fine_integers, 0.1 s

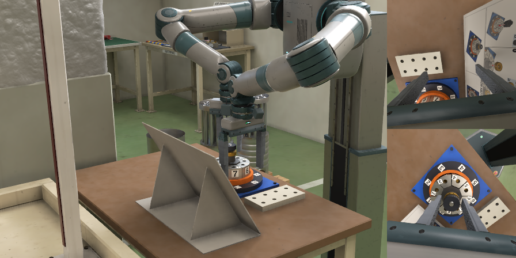R 380 7 137, 0 0 -100, -79 61 0, 54. L 424 226 138, 0 -1 -100, 95 30 0, 128. Base. Camera 1024 1689 725, -28 -92 -28, -95 30 -3
38007,689,13670,-13837,28192,45,5435,42423,22635,13834,18481,25294,-75,12800,0,0,0

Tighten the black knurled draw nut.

37996,739,13697,-21087,23303,47,5435,42417,22657,13821,18472,25307,-70,12800,8,8,-1
